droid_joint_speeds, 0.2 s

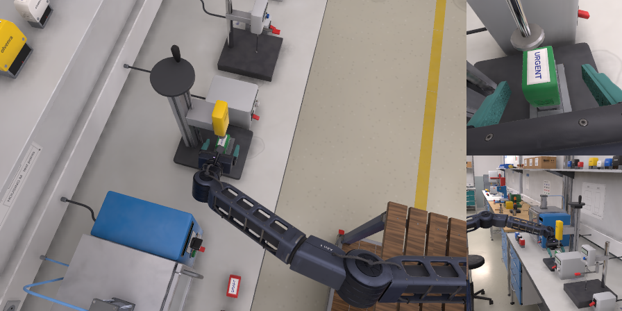R joints -111 77 -60 50 0 62 88, 318 909 77, 85 4 -53, 6 -100 1, 98. Camera -131 709 1241, 34 12 -93, 28 -96 -2

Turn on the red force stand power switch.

[-0.12, -0.34, 0.25, 0.54, 0.04, -0.69, -0.46, 0.11]
